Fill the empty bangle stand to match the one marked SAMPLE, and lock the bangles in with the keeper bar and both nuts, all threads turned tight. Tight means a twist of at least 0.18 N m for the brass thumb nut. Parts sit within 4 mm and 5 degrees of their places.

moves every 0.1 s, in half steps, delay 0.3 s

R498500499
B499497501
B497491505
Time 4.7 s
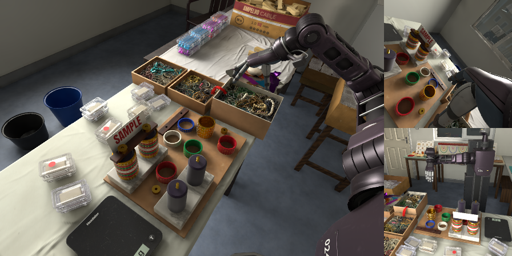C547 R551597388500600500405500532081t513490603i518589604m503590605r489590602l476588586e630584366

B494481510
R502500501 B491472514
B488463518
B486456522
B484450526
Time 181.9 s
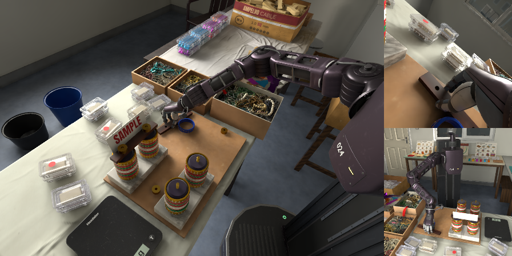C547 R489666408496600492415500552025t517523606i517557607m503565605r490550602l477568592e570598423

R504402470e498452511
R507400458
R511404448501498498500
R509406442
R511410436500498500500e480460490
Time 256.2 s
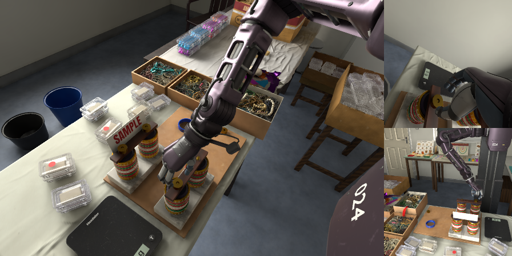C547 R500622320500600500415500448039t512514604i520565605m505565606r492534555l482532550e546527366

R554498592513532501500e610502497
R555498594513532501500e601496492
R553502593515532502500e584494488
R550506594516534500500
R549518593514534499500
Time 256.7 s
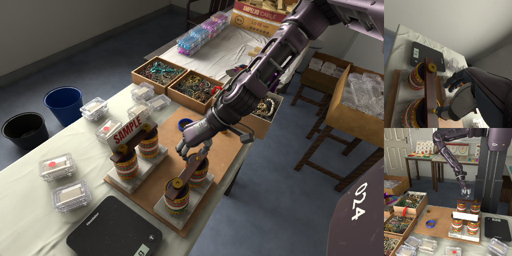C547 R511622341500599510404503474039t512514604i520565605m505565606r492534555l482532550e570529367

R548528590516534500500
R547542588516534500500
R546552582515534502500
R542558577515534502500
R538562575513534501500
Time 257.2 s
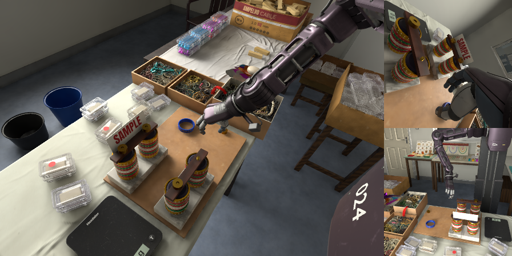C547 R525626366505597523400504505039t512514604i520565605m505565606r492534555l482532550e585529364

R538564575514534499500e468548495
R540564576516532500500e466554491
R538562572515532502500e466560486
R535562566513530501500
R528554554512524500500
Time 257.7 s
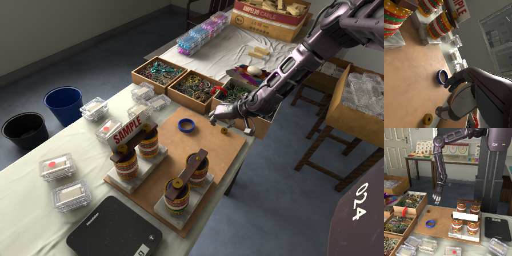C547 R537642388513594532406500535039t512514604i520565605m505565606r492534555l482532550e581538363

R519544535507516500500
R508528517505510499500
R500512504503504499500
hold
R498500496
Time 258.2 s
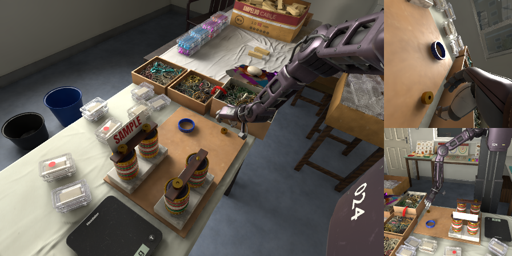C547 R545656403519591537416495554039t512514604i520565605m505565606r492534555l482532550e574553358

hold
R498512496
R497532493
R500540493
R499538495
R499524497
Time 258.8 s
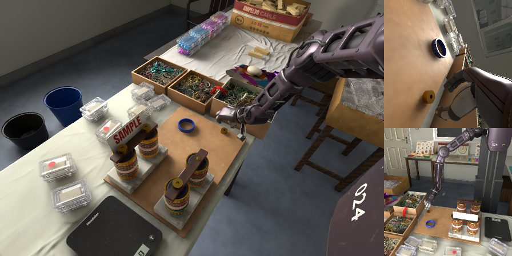C547 R545658403519591538416495555039t512514604i520565605m505565606r492534555l482532550e572557356

hold
hold
R499498497
hold
hold
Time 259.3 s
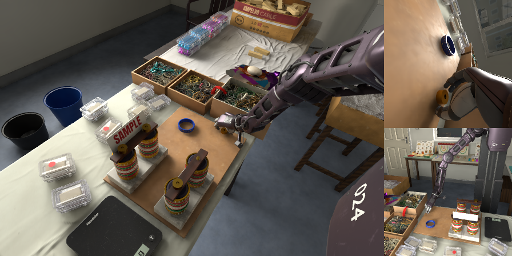C547 R545666402519591538416495554039t512514604i520565605m505565606r492534555l482532550e568566350

R498498499
hold
hold
Ri499500500
Rt501509500i498491500
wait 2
Ri499497500
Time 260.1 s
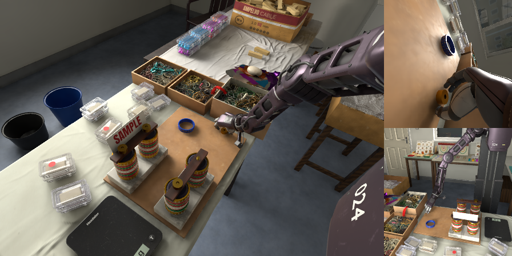C547 R545666403519591538416495554039t512514604i520565605m505565606r492534555l482532550e568566350

Rt501505500i499495500
Rt501507500i499493499
Rt501509499i499491498
Rt501510498i500490497
Rt501511497
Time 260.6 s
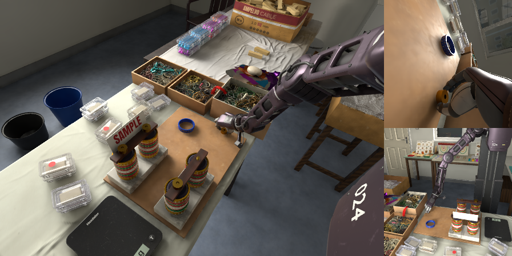C547 R545666403519591538416495554028t513521605i518558606m505565606r492534555l482532550e568566350

hold
hold
R494468491500496500500
R489440479500490500500
R484426462500478500500e538416549
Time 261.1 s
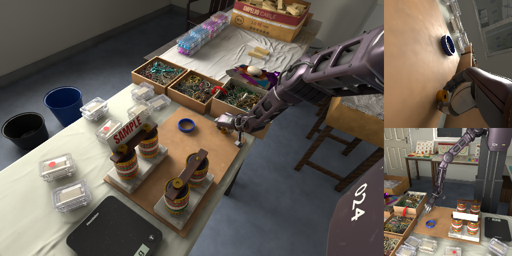C547 R545666403519591538416495554026t513522605i518557606m505565606r492534555l482532550e568566350

R473428444500466500500
R468434434500462500500
R466440432500460500500
R467444435500460500500
R466444432498460499500
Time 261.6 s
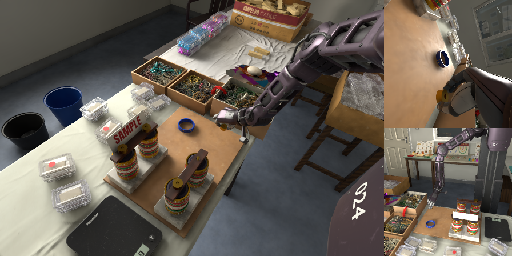C547 R541653396514590540409495542026t513523605i518557606m505565606r492534555l482532550e575550359

R466446432498460499500
R467446435500460500500
R467446435500460500500
R467446435499460502500
R466448432499460502500
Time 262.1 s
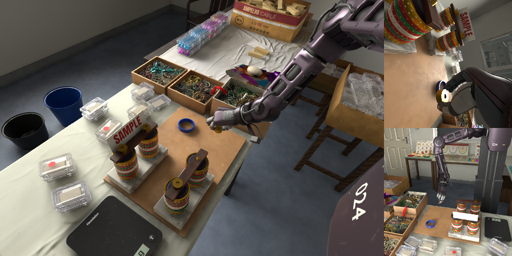C547 R532639379500591542400496508026t513523605i518557606m505565606r492534555l482532550e583538363

R465452434500460500500
R463460430500460500500
R462470428500460500500
R462484428500462500500e477502507
R464496433498466499500
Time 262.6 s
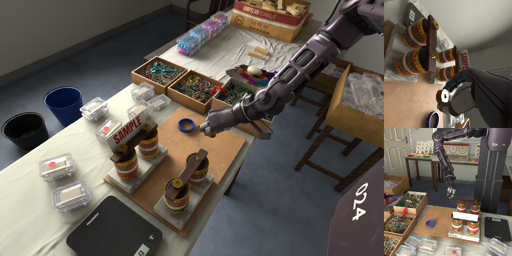C547 R523625362485590540404496472026t513523605i518557606m505565606r492534555l482532550e588530363

R469504448498474499500
R481510462500482500500
R489506479500490500500
hold
R499498497
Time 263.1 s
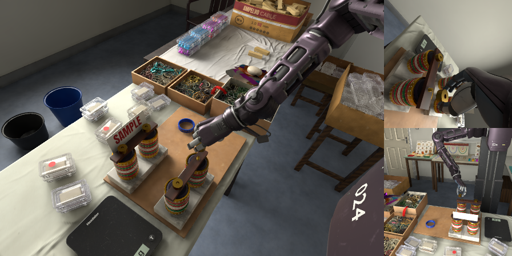C547 R514622345473591533418496444026t513523605i518557606m505565606r492534555l482532550e582531365

hold
R499500497
R499504497
R499508497
R499510497499500502500
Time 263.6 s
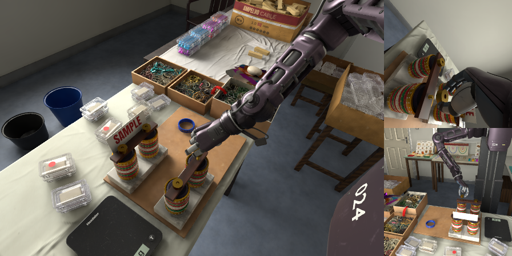C547 R513623342472591532420496440026t513523605i518557606m505565606r492534555l482532550e580533365

R502510497
R502510497
R499510497
R498510499
R499510497
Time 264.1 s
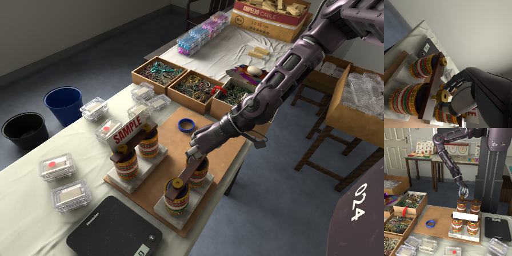C547 R513625342471591531420495440026t513523605i518557606m505565606r492534555l482532550e580534364

R499510497
R499510497
hold
hold
hold
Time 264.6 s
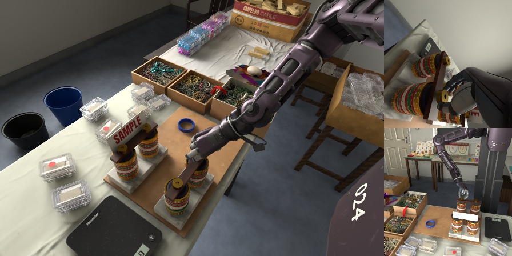C547 R513628342471591531420495440026t513522605i518557606m505565606r492534555l482532550e579537364

R497500498500510500500
R497500498500522500500
R497500498500530500500
R497500498501534498500
R497500498501536498500
R497500498500532500500
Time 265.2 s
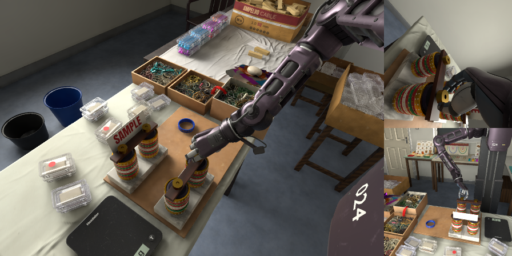C547 R513629342473591533416495446026t512522605i518556606m505565606r492534555l482532550e579538364

R498500499500520500500
hold
hold
Rt500501500i500499500
Ri500499500
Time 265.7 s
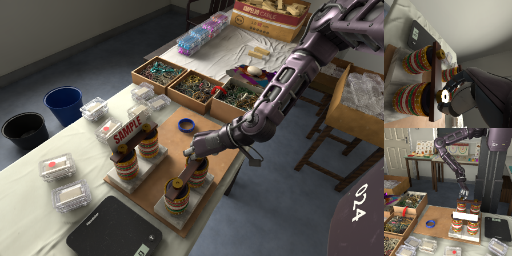C547 R513629342484591539405495471026t512522605i518556606m505565606r492534555l482532550e577540363

Rt500499500i500501500m500501500
Rt500497500i500503500m500504500
Rt500496500i499504500m500505500
Rm500501500
Rt500496500i500504500m500496500
Ri502503500m500495500
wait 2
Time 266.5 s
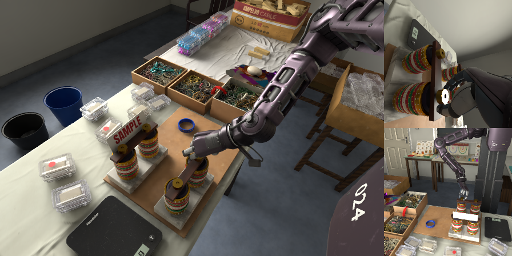C547 R513629342484591539404495471035t512518605i517561606m505569606r492534555l482532550e577540363

hold
R498500499493500496500
R498498499485498493500
R497498501478494489500
R499498502475492487500e495474509
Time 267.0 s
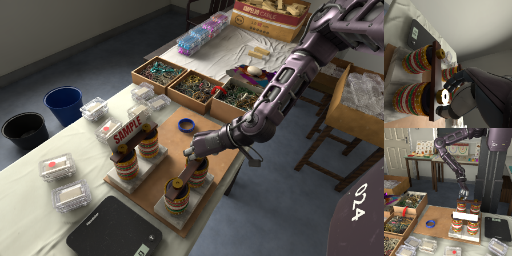C547 R513629342484591538404496471036t512515605i519564606m505564606r492534555l482532550e577540363

R499498502472492488500
R499498502471494487500
R500498500473494486500
R497498501477494488500
R497498501482496491500
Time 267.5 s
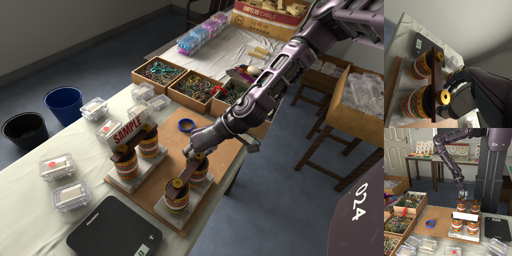C547 R513629342491598520406498467036t512515605i519564606m505564606r492534555l482532550e576536365

R498498499487496494500
hold
hold
hold
hold
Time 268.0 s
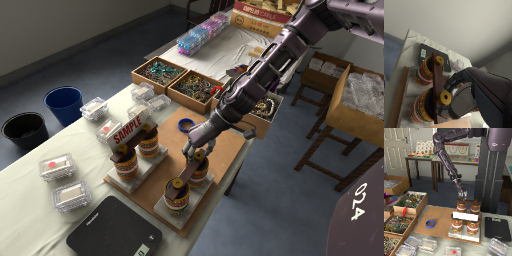C547 R513628342499600501407500463037t512515605i519564606m505564606r492534555l482532550e571531367

R498500499
hold
Re495496501
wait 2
Re495496501
hold
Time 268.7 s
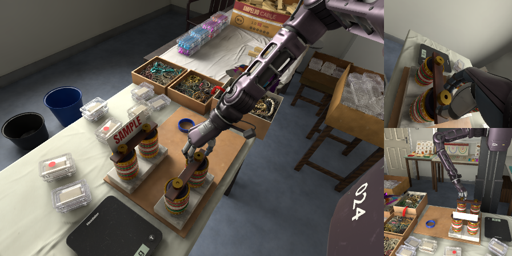C547 R513629342500600500407500462037t512515605i519564606m505564606r492534555l482532550e570531367

hold
hold
Rt501501500i500498500m501498500
R500498500501492498500
R498498499500456500500
R497500498500416500500
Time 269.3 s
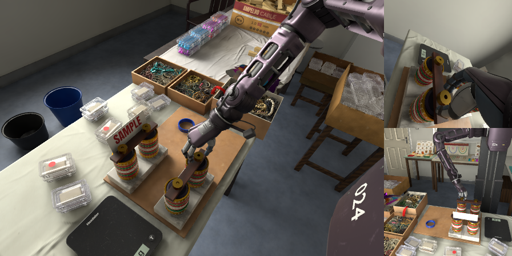C547 R513629342500600500407500462037t512515605i519564606m505564606r492534555l482532550e569530367

R498500499498394499500e459514498
R500498500501388498500
R501500498501388498500
R498500499500390500500
R499498497498390499500e429520485
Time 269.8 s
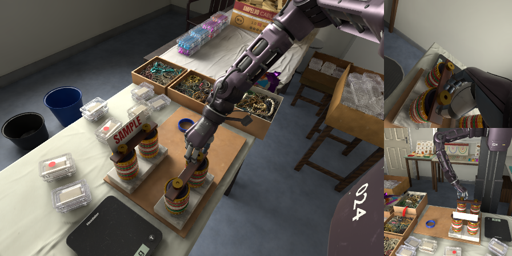C547 R513629342500600500437500422034t513516605i519562606m506562606r492534555l482532550e563531367

R499498497500388500500
R499500497501388498500
R498500496501390498500
R498498496501390498500
R499498497500388500500
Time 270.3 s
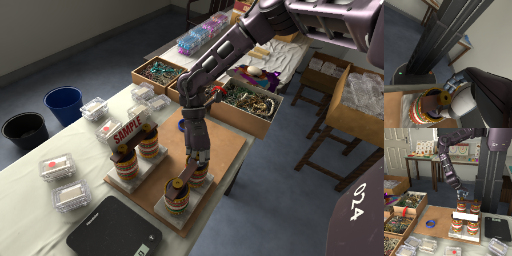C547 R514629342500600499533500406034t513516605i519562606m506562606r492534555l482532550e546535364

R499498497500388500500
R500500496500388500500
R500500496500390500500
R500498496500396500500e460482480
R499498497500434500500
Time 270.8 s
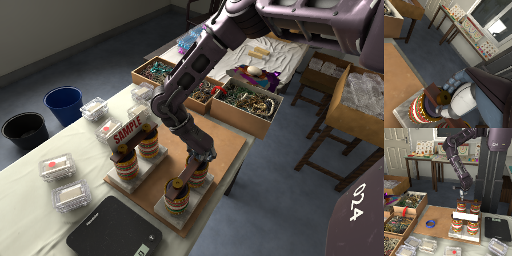C547 R513629342500600499598500478034t513516605i519562606m506562606r492534555l482532550e529535358

hold
hold
R502500497502500501500
hold
R500498496500500500500
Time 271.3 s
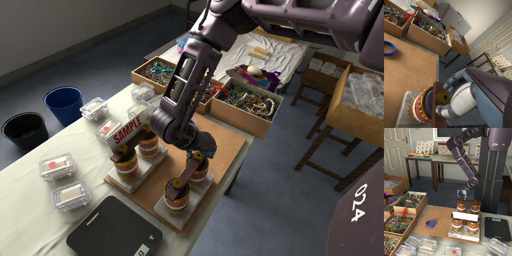C547 R513629342501600500589500546034t513516605i519562606m506562606r492534555l482532550e521532354

hold
hold
hold
hold
R501500498
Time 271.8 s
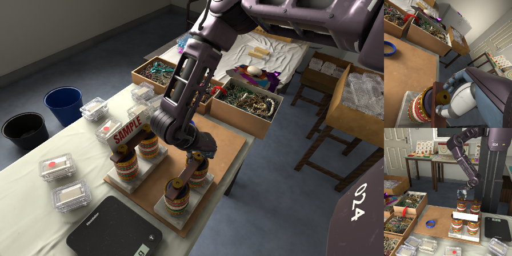C547 R513629342500600500589500546034t513516605i519562606m506562606r492534555l482532550e521532354

hold
hold
R501500498
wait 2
Rt500507500i500493500m500494500
R499498497500502500500
Rt500506499i500492499m500494499
R501500498t500501499i500492499m500494499
R501500498500504500500t500502499i500498499m500499499
R501498498500514500500t501508498i500497499m499499499
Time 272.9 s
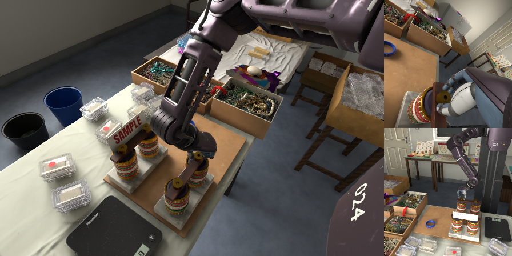C547 R513629342500600500589500545025t513520605i519557606m506558606r492534555l482532550e521532354

R499498497502550501500t501514497i499496499m499497499r500500498l500500498
R499500497502588501500t502517496i499493498m500495498
R501498498500610500500i499492498r500500498l501500498
R503498499500616500500t503514496m500494498r500500498l501500498
R503500499500614500500r500500498
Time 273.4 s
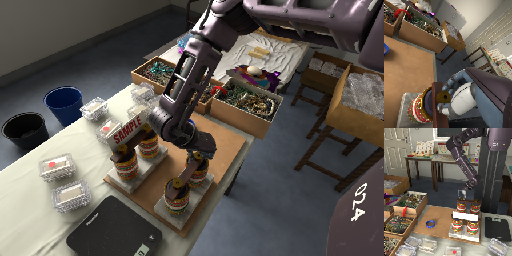C547 R513629342500600500595500530021t512521604i520555606m505555605r492534555l482532550e523533355

R501498498500614500500r500500498l500500498e560504525
R501498498500614500500
R501498498500614500500t504514496r500500498l500500498
R503498499502614501500
R504498498502614501500i498491497r499500498l500501498
